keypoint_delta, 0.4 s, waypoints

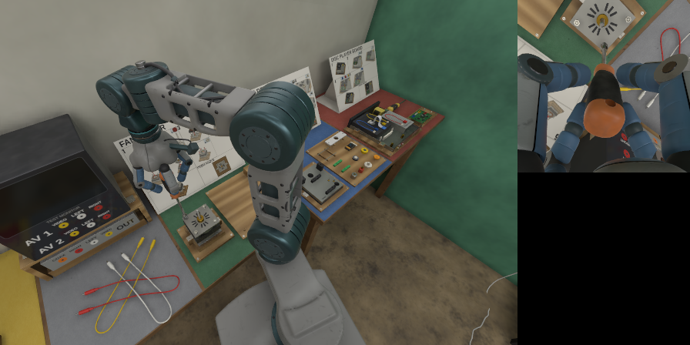R -239 472 386, 0 100 0, -81 0 -59, 42, tips 0 -31 157, 30 0 157, 0 31 157, -31 0 158. Base. Camera 1562, 0 75 66, 100 0 0

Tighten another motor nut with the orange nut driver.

R500499500452500530547500470i500500500r500500500
